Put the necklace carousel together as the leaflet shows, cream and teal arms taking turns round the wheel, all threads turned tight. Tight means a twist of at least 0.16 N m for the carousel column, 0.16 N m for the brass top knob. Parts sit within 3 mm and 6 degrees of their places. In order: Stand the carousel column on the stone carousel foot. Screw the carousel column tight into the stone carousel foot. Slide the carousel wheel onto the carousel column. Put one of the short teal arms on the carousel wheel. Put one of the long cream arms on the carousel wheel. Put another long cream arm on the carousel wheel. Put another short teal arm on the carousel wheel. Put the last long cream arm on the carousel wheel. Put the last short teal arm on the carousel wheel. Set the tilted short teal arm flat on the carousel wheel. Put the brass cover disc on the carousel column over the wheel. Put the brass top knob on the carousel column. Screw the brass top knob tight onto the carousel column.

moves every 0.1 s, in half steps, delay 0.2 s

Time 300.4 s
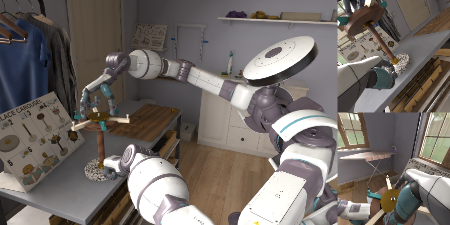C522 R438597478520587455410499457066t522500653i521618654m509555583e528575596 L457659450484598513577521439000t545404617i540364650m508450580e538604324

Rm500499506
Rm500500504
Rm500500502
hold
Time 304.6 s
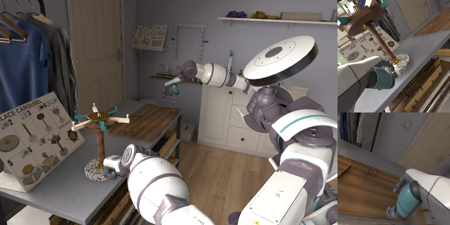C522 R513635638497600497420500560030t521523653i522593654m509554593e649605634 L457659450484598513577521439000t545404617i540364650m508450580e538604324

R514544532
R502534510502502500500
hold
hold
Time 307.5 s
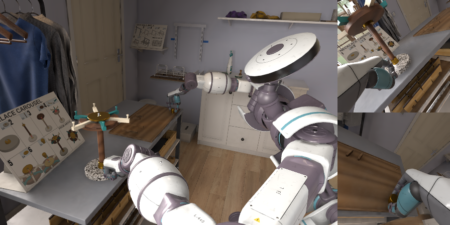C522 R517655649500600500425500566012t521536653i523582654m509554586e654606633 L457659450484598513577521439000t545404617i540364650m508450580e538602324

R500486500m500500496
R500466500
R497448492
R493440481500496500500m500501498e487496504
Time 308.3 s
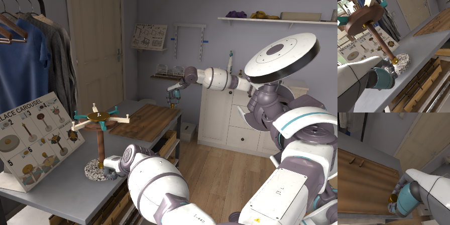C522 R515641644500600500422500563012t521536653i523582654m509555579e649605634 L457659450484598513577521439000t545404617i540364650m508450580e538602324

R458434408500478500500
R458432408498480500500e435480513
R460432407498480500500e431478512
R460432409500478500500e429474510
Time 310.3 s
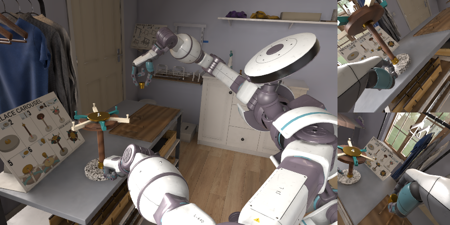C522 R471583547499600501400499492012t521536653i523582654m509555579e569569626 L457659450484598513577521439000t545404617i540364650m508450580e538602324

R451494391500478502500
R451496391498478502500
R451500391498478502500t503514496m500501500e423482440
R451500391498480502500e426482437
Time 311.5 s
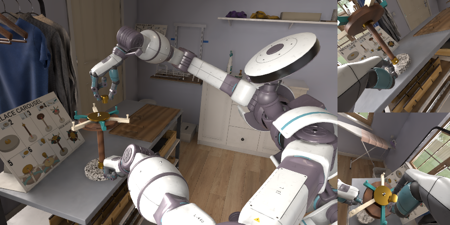C522 R441582482498600500413498450013t523536653i523582654m509556579e524559586 L457659450484598513577521439000t545404617i540364650m508450580e538602324

R497524494
R500514500500500500500
hold
R500500500
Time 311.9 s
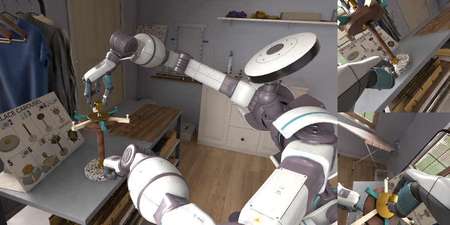C522 R439586477497600500415498447013t522536653i523582654m509556579e522562585 L457659450484598513577521439000t545404617i540364650m508450580e538602324

hold
hold
hold
hold
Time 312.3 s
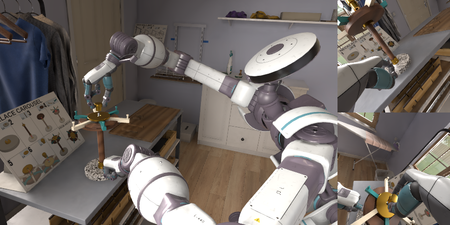C522 R439586477498600500415498447013t522536653i523582654m509556579e522562585 L457659450484598513577521439000t545404617i540364650m508450580e538602324

R500498502
hold
hold
hold
R502508498
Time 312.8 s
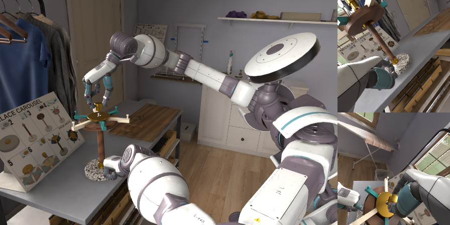C522 R439586477498600500415498447013t522536653i523582654m509556579e522562585 L457659450484598513577521439000t545404617i540364650m508450580e538602324

R501516496
R502518498
R500514500
R500512500e503500504
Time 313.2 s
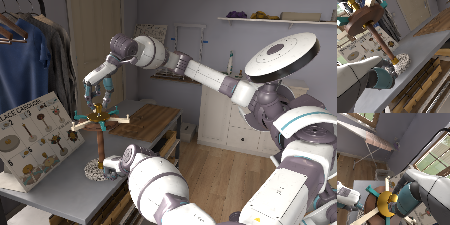C522 R439589477498600500415498447013t522536653i523582654m509556579e522563585 L457659450484598513577521439000t545404617i540364650m508450580e538602324

R500510500
R502506498
R502502500
hold
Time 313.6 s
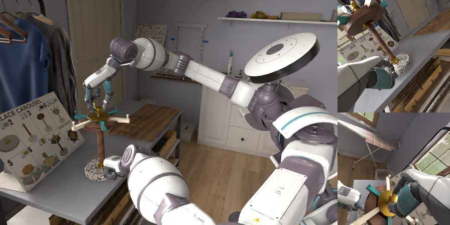C522 R439591477498600500415498447012t522536652i523582654m509556579e522563586 L457659450484598513577521439000t545404617i540364650m508450580e538602324

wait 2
L500504500
L500514500
L500522500
L502528500
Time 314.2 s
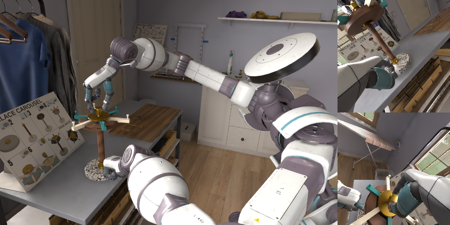C522 R439591477498600500415498447012t522536652i523582654m509556579e522563586 L457660450483598513577521439000t545404617i540363649m508450580e538603324

L502526500
L500522500
Li500505502
Li500506503
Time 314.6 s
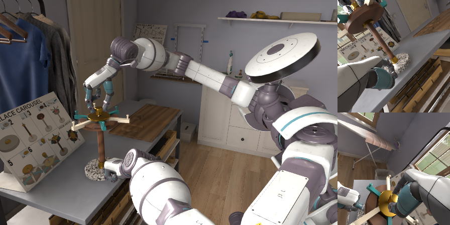C522 R439591477498600500415498447012t521536652i523582654m509556579e522563586 L457662450481597516576524440000t545404617i540360648m508450580e539605323

Li500506503
L498520500i500507503
L498520500
Li500507503
Li500508503
R498502500
Li499509503
hold
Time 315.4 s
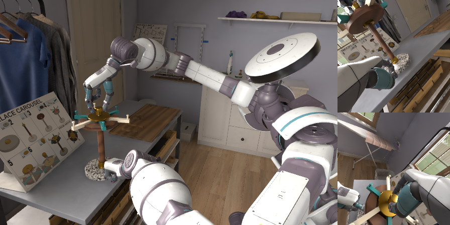C522 R439591477498600500415498447012t521536652i523582655m509556579e522564586 L457662450481597516576525440000t545404617i540362649m508450580e540606323

Li499510503
R498502500
hold
Li500510504
Li500511504
Rt501512497
Rt501506499i501492498
Rt501500500i500501500 Li499512504
Rt500499500 Li499512505
L500522500
Rt500499500i500500499 Li499513505
Rt500498500i500501500 Li499512504
Rt500494500i499504500m500500501
Rt500494500i499505500m500499507
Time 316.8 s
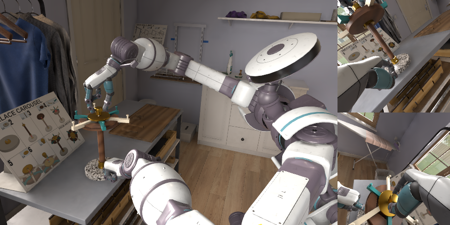C522 R439591477498600500415498447016t521534653i523585654m509556579e522564586 L457661450480597517576526440000t545404617i540363650m508450580e539606323

R496502501t500495500m500500507
Ri500501500m500500507
Rm500500507
Rm500499506 Li499512504
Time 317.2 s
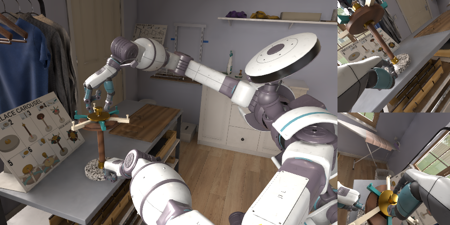C522 R439591477498600500415498447024t521528653i522590654m509555586e522564586 L457661450480597517576526440000t545404617i540363650m508450580e539606323

hold
Rt500499501m500500502
Li500513503
hold
hold
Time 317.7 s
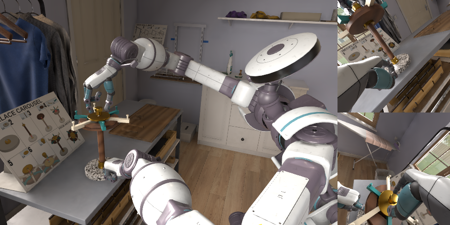C522 R439591477498600500415498447025t521527653i522590654m509554592e522564586 L457661450480597517576526440000t545404617i540363649m508450580e539606323

R496504499 Li499514504
R494504499 Li499515505
hold
hold
L502522498
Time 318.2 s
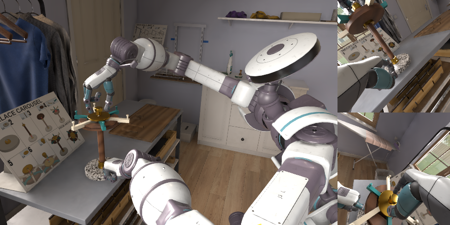C522 R438591477498600500415498447025t521527653i522590654m509554593e522564585 L457662450480597516576526440000t545404617i540363649m508450580e539606323

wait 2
R498500498500500498500 Li499515505
R499496496499500496500
R497494496499500496500
hold
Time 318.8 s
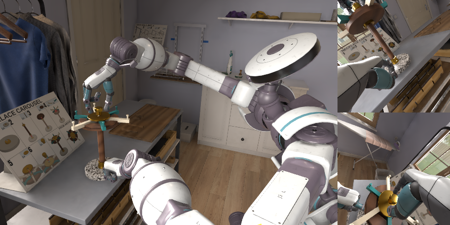C522 R439591477499600500415499447025t521527653i522590654m509554593e522564585 L457661450480597516576526440000t545404617i540363649m508450580e539606323

Li499516505
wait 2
R498502500t500504500i500498500
Rt500506500i500496500
Rt500506500i500496500
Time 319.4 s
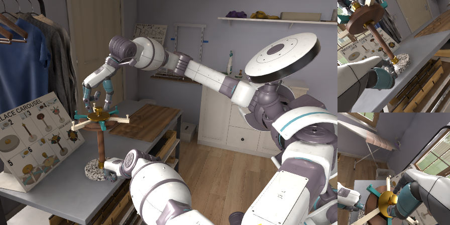C522 R439590477500600500415499447024t521528654i522589655m509554593e522563584 L457661450480597517576526440000t545404617i540363649m508450580e539606323

Rt500505500i500496500
Rt500505500i500496500
Rt500504500i500496500 Li499516506
Rt500499499i500496500
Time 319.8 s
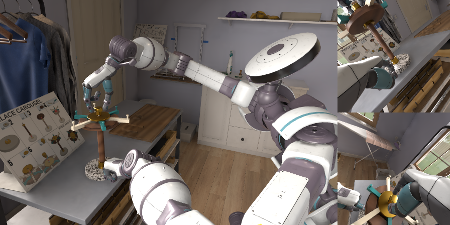C522 R439590477500600500415499447015t521534654i523584655m509554593e522563585 L457661450480597517576526440000t545404617i540363649m508450580e539606323

Rt500502499i500499500
Rt501507498i501495499m500500499 Li499514505
Rt501512498i501491498m500499496
Rt501513497i501489497 Li499515504
Rm500500496 Li499516504
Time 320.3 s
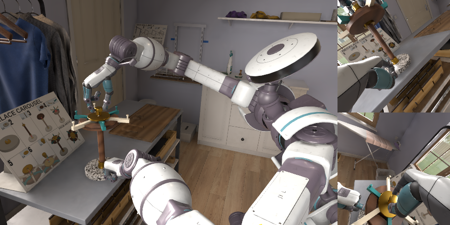C522 R439590477500600500415499447013t521535653i523582655m509554592e522563585 L457661450480597517576526440000t545404617i540363650m508450580e540606323

Rt501512497i502489497m500500496 L500522500
Rm500500496 Li499515504
Rm500500496 Li499515504
Li499515504
